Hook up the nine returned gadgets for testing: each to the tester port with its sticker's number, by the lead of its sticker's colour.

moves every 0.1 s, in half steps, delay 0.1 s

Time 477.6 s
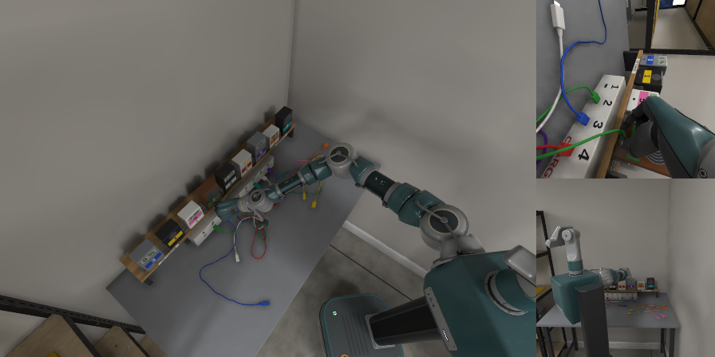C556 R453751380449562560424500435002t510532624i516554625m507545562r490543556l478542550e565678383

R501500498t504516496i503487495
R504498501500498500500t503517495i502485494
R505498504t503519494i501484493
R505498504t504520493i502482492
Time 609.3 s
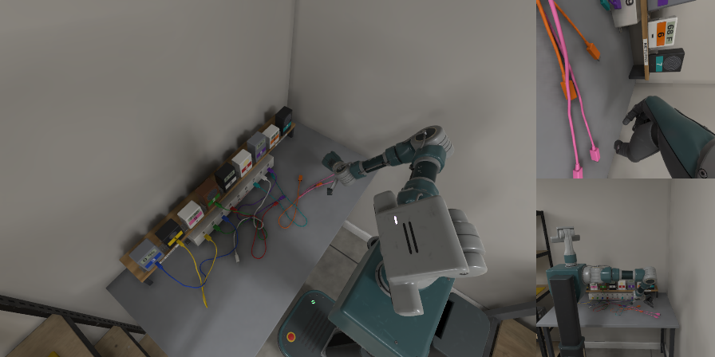C556 R588763444552571548433499574019t515523625i515570626m506544574r490540566l479539559e631664389

R543516515501522498500
R519508506500512500500
hold
hold
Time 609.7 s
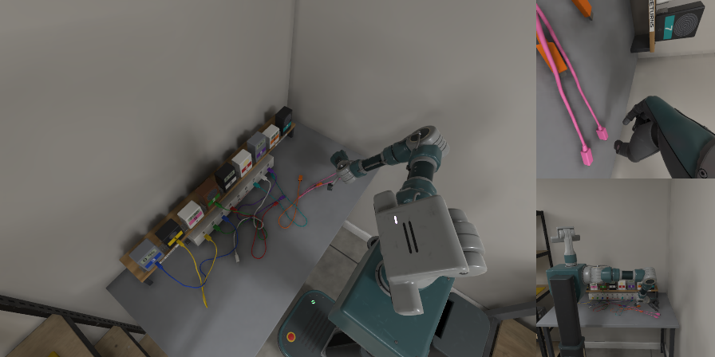C556 R597766447559571540445499583019t515523625i515570626m506544574r490540566l479539559e629665390

hold
R502514490498510499500
R503532486498520499500e467526513
R503540488499520497500e463532513
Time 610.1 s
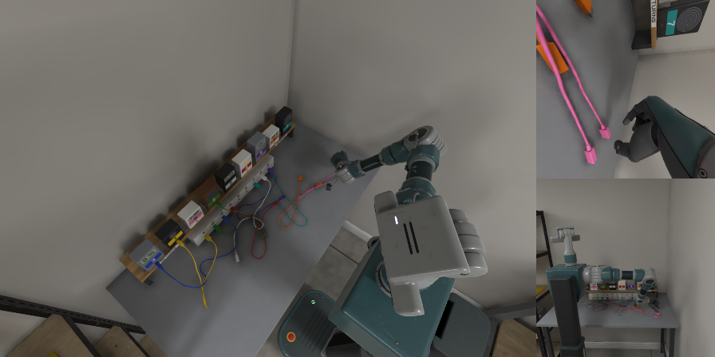C556 R597769446561571535450500587019t515523625i515570626m506544574r490540566l479539559e626667391

R504540489499514497500e465526512
R500524494500506500500
hold
hold
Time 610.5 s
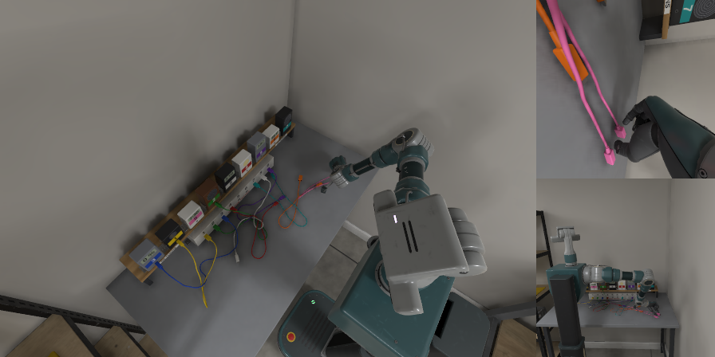C556 R598775445564570531456501590019t515523625i515570626m506544574r490540566l479539559e621671392

hold
R499484497t500504500i500497500
R498470499498500499500t500506500i500495500
R497472501491500496500i500494500
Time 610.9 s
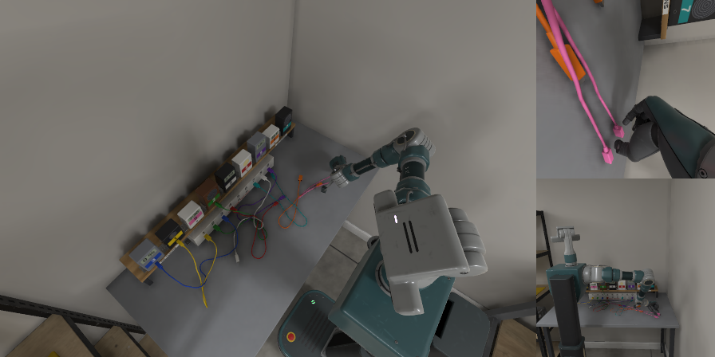C556 R598772445564570530456502590014t515526625i515568626m506544574r490540566l479539559e623669392

R496484505482498491500t500505499i500495499
R494498510472498484500t501515496i502485496m500500498r500500498l500500498
R490506513464498481500t500501500i500499500m500500501r501500500l501500500
R488510513464498481500t500497501i499503501m500500501l500500501
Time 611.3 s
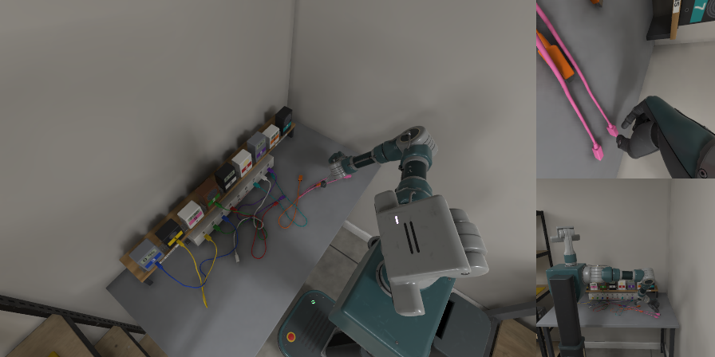C556 R597771447571568517456523587000t516537623i516557624m506544573r490540565l479539558e621668393

R490510509466498482500r500500501l500500501
R493506506473498487500
R497504503483498493500
R501508498493500497500
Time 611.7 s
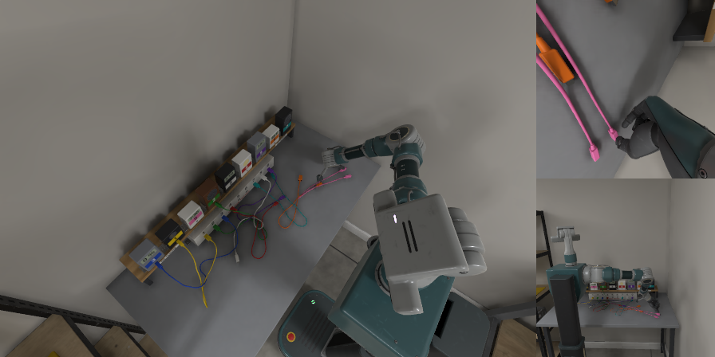C556 R595773448577564505458544580008t515530624i515563625m506544574r490540566l479539559e615669395

R502514494
R502512494506500502500
R501506496511500504500
R504502491509500504500
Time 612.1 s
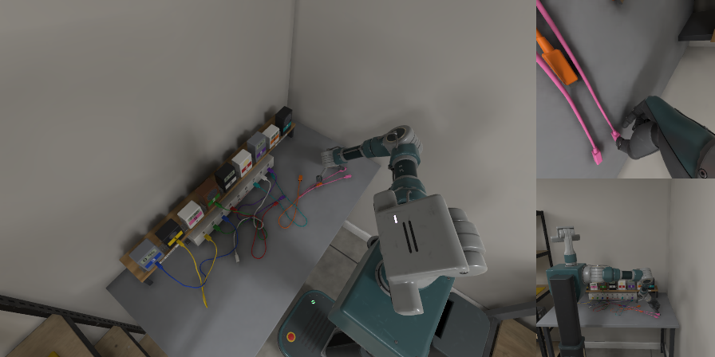C556 R595775448576564507458541581010t513529625i515563625m506544574r490540566l479539559e614670395

R507502488
R510502487505500504500t503501500
R510502485509500506500t504502500
R509502484514500508500
